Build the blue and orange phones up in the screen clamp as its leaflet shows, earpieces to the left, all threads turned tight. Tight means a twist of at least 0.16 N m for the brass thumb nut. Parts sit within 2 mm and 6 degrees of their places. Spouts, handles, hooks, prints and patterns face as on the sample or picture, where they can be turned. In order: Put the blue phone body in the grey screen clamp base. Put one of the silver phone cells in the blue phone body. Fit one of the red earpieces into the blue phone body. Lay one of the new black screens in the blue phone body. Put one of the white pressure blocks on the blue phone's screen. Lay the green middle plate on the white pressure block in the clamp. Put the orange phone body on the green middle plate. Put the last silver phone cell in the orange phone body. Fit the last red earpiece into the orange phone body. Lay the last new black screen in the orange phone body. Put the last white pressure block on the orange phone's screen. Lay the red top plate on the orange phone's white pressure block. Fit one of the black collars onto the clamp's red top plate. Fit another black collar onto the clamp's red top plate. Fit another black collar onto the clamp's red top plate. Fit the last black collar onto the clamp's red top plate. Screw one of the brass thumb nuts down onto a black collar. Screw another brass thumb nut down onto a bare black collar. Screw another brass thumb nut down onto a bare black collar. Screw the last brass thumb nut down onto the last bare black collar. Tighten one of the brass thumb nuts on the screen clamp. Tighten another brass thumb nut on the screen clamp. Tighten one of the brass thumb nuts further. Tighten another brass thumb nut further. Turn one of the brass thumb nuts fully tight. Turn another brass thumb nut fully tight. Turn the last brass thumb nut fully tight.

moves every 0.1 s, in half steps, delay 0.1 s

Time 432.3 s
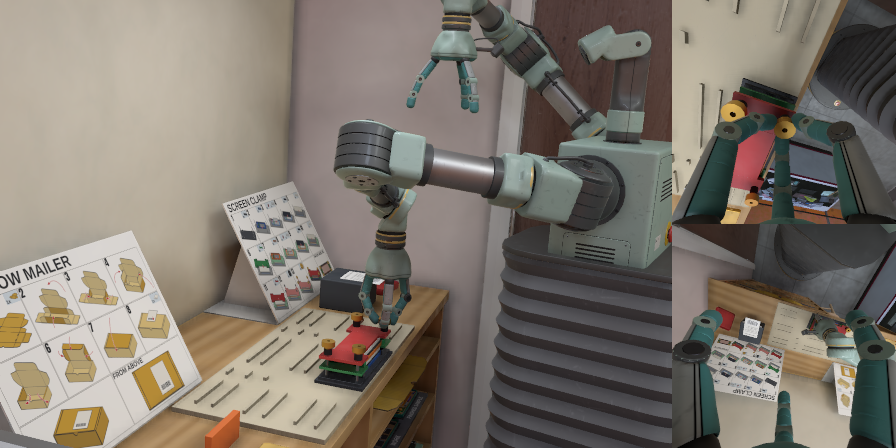C512 R562518658500600500447500415142t500418647i571541647m429541647e609487700 L532624616500600500588500548019t500518648i515491646m487490646e516534554

L504498496497580501500
L503498495497582501500i490507494m512507494
L502500496500584500500t500486493i489508494e500498500
L502500496500582500500
L501500498498568499500i489512493m512501496
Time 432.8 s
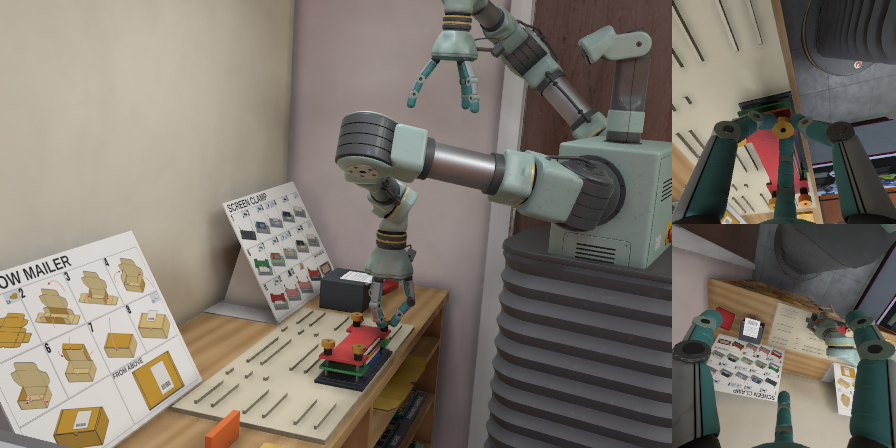C512 R562517658500600500447500415142t500418647i571541647m429541647e609487700 L532624616499600500599501488018t500517647i516490646m484495645e516531556

L501498498498552499500i490515493m513499496
L501498498498530499500
Li491518492m514499495
L499498497499504502500i488512492
Li486510492m514501494
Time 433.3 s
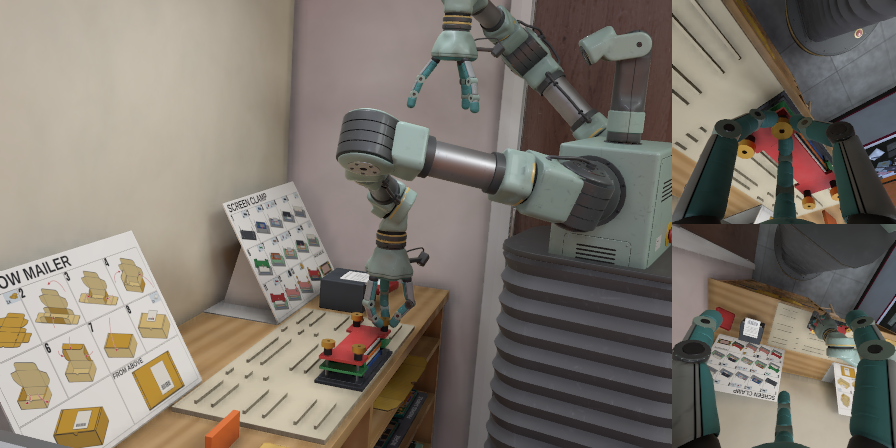C512 R562517658500600500447500415142t500418647i571541647m429541647e609487700 L532624616500600500591500459018t500516646i518495646m485493646e516530556

Li486508493m513502494
Lt500491496i490506495m510502496
L498498499500492500500t500497499i496502499m503501499
L498498499500482500500t500501500i501500500m499500500
L499498502502462501500t500502500i502500500m498499500
L501500503501440503500t500503499i502499499m497498500
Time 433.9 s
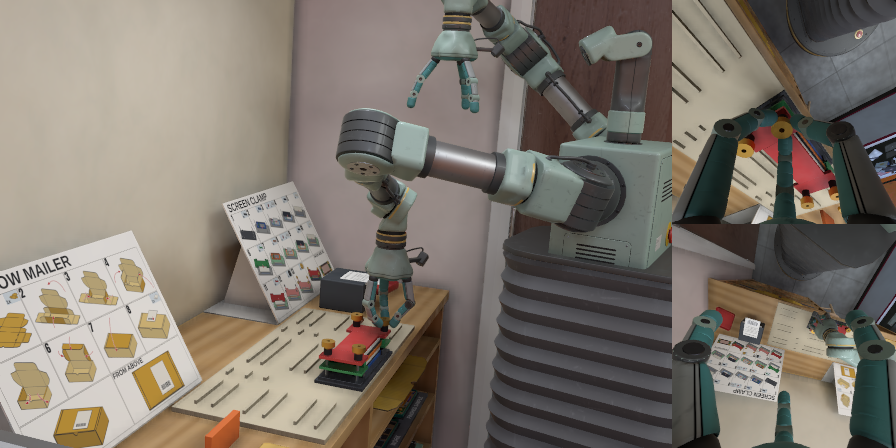C512 R562517658500600500447500415142t500418647i571541647m429541647e609487700 L532624616500600500592500461020t500517647i519494647m485493646e516530556

L504500502499408502500t500503499i503498499m496497500
L504498502500382500500t500506499i503495500m496496500
L504496502502368501500t500505500i501495500
L504496502502362501500t500501501i498497501m499499501
L504498500500362500500
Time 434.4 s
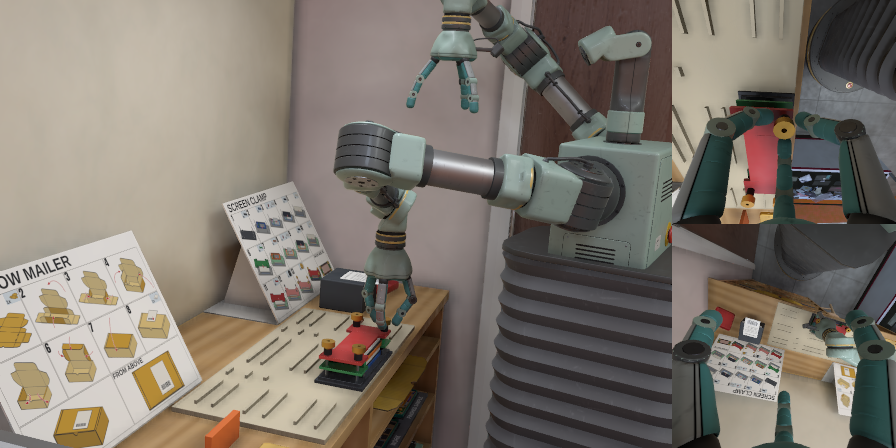C512 R561518658500600500447500415142t500418647i571541647m429541647e609487700 L532624616500600500594500534032t500524646i523490646m480489646e515536554

L503498499500360500500
L503498499502360501500i499500500m501500500
L504498502501364503500t500495500i496501500m504502500
L504498502500386500500t500494500i495502500m505502500e499522497
L504498502500414500500t500494500i495502500m505503500
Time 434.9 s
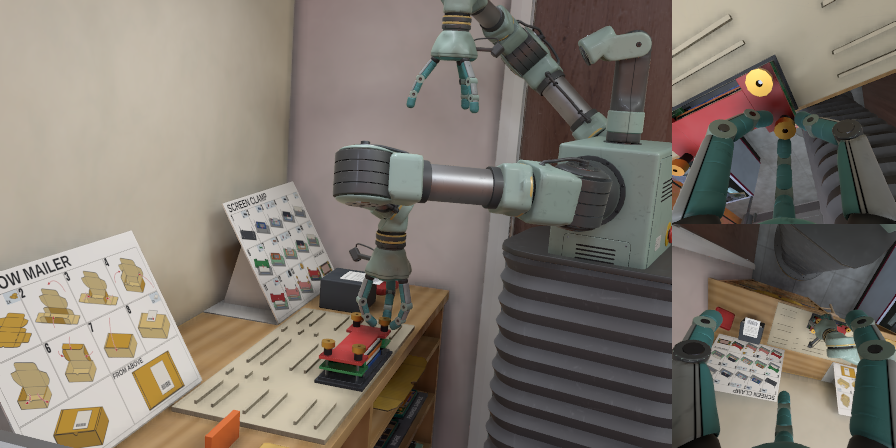C512 R562517658500600500447500415142t500418647i571541647m429541647e609487700 L532624616500600500513500599029t500522647i520489647m480489647e515544551

L502496501500454500500t500499500i495502500m505503500
L503498499499486502500t500500499i495503500m501501500
L503498499500516500500t500494498i496502498m504502498
L504498500500534500500t500489496i492504495m509505495
L504498500500554500500t500486494i489506493m513507492
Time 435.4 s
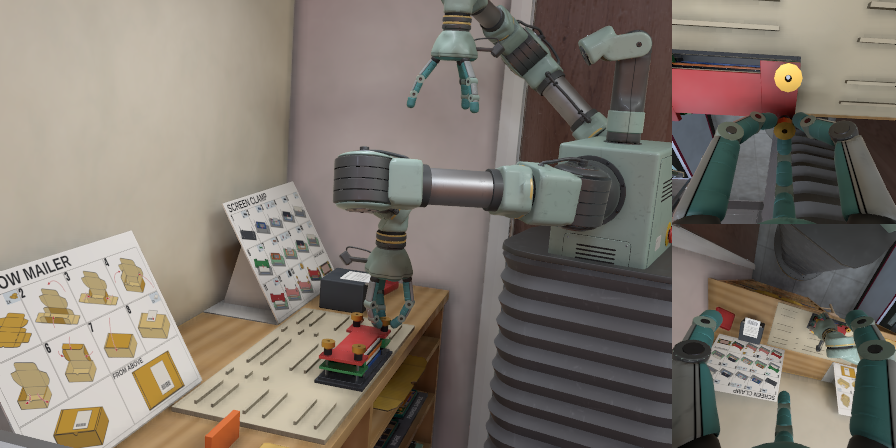C512 R562517658500600500447500415142t500418647i571541647m429541647e609487700 L532624616500600500476500597021t500520648i516492648m484491648e515545551

L505498498500570500500t500489495i490506494m512505494
L505496498500580500500t500489495i490508494m514505494
L505496498500580500500t500488495i490511494m516504493
L504496497500568500500i490513493
L504496497500552500500t500487494i492515493m516502493
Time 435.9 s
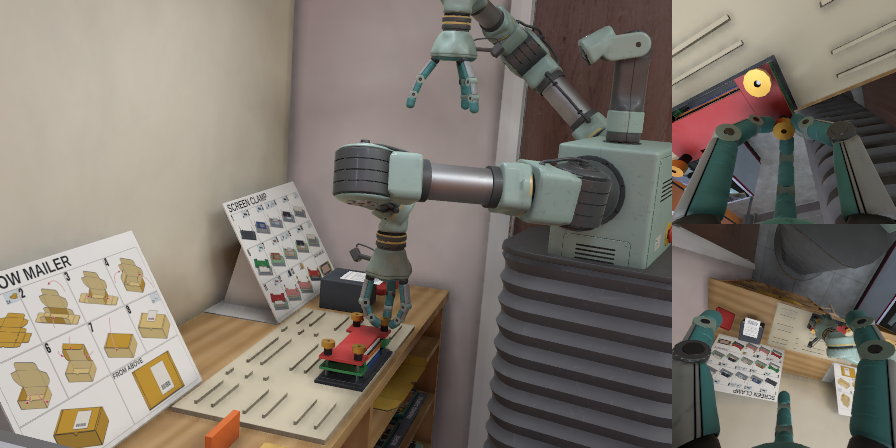C512 R562518658500600500447500415142t500418647i571541647m429541647e609487700 L532624616500600500524500597019t500517647i513488646m484495646e515542552

L504496497499532502500i493517493
Li493518493m514500494
hold
L501496503i493519493m511499496
L501496503500500500500
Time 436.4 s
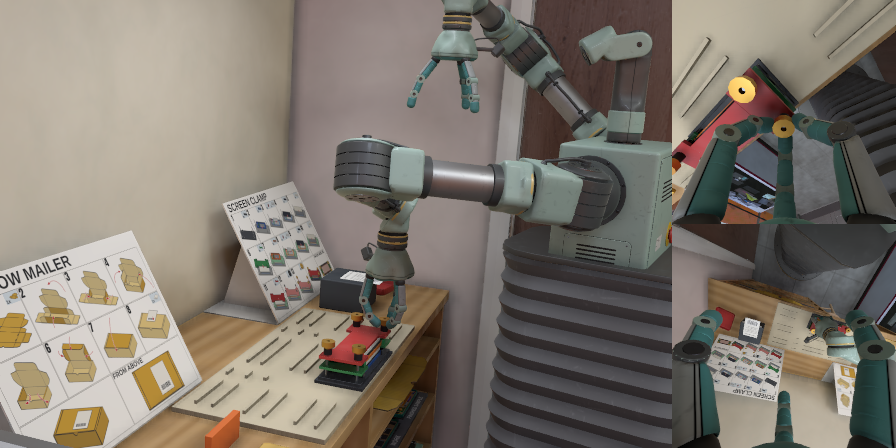C512 R562517658500600500447500415142t500418647i571541647m429541647e609487700 L533624615499600500552500585017t500518647i513487646m488495645e515541552

L501496503500502500500
L501496503500510500500
L500496504500522500500
L500496504500540500500i493519492m511499496
L499496506500550500500
L499496506500550500500
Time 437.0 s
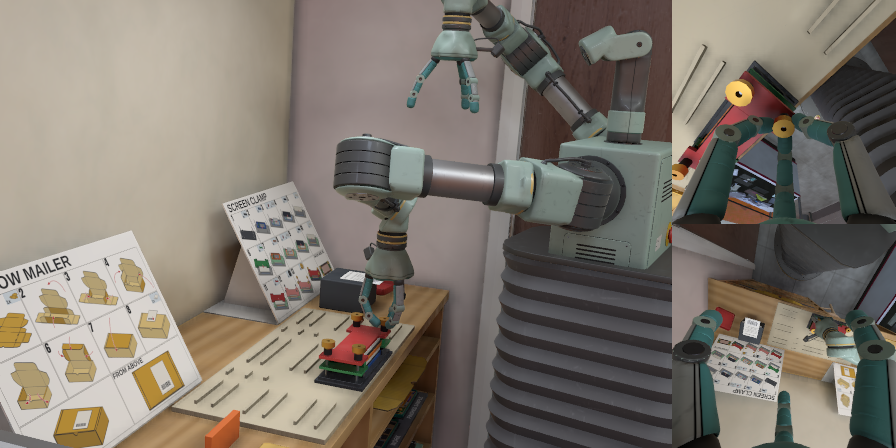C512 R562517658500600500447500415142t500418647i571541647m429541647e609487700 L533624615500600500562500579017t500518647i512486646m488494645e515540552

L502496505502540501500m512497495
L503496504502524501500
Lm516496494
hold
Lm514501494
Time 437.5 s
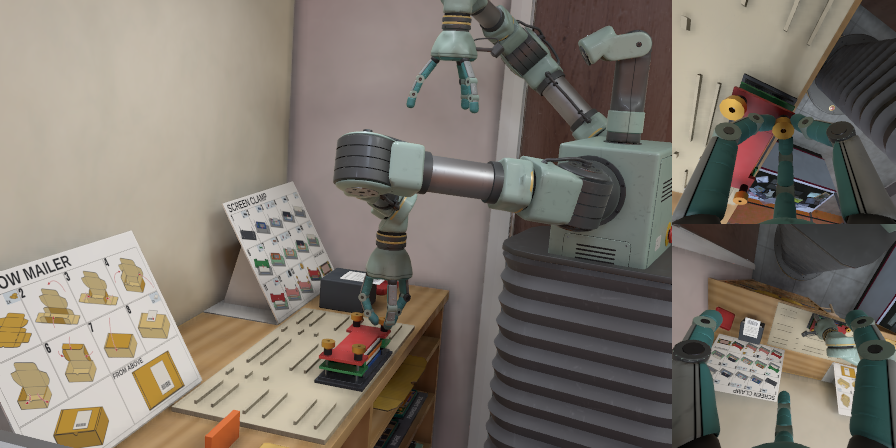C512 R562518658500600500447500415142t500418647i571541647m429541647e609487700 L532624616500600500580500560018t500517647i514490646m486491646e515538553

L504496502m509507495
L504496502499500502500t500490496i491509495m506506497
L504496502499494502500t500497499i498504499m502502499
L504496502500484500500t500501500i501500500m500499500
L504498502500468500500t500502500i502500500m499498500
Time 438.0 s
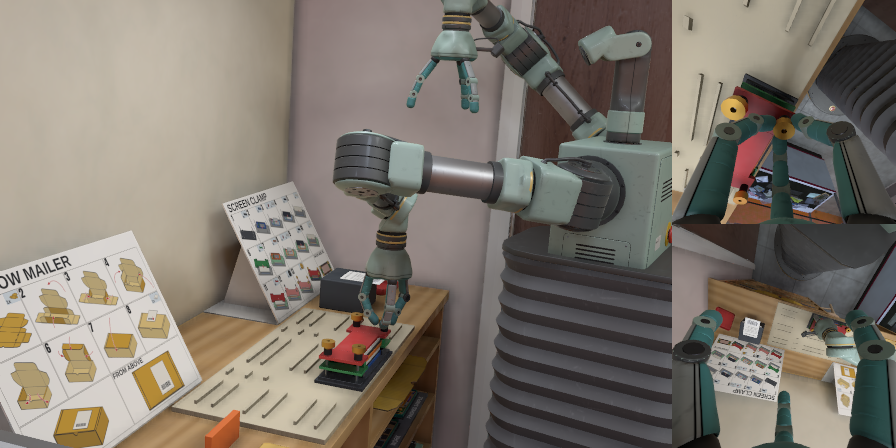C512 R562517658500600500447500415142t500418647i571541647m429541647e609487700 L532624616499600500578501562019t500518647i514489646m489487646e515538553

L502498501500456500500t500503500i503499500m498498500e499506502
L502498501500448500500t500504500i504498500m497498500
L503496499500450500500t500494499i497503500m496506500
L504498500500464500500i497504500m497506500
Lm497505500
